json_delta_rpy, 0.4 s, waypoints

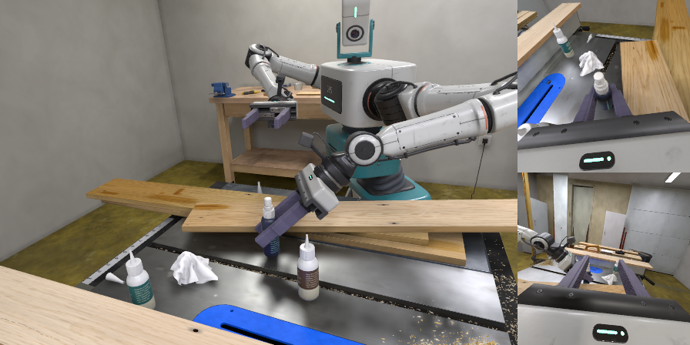R 402 250 231, 38 93 0, 93 -38 1, 70. L 440 467 54, 76 -7 -64, -9 -100 0, 33. Camera 491 1056 424, -8 -93 -37, -99 12 -8

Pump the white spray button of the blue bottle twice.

{"right": {"position": {"x": 0.0, "y": 0.1, "z": -0.1}}, "left": {"position": {"x": 0.1, "y": 0.1, "z": -6.0}, "rotation": {"roll": 0.0, "pitch": 0.1, "yaw": 0.5}, "grip": 0.18}}
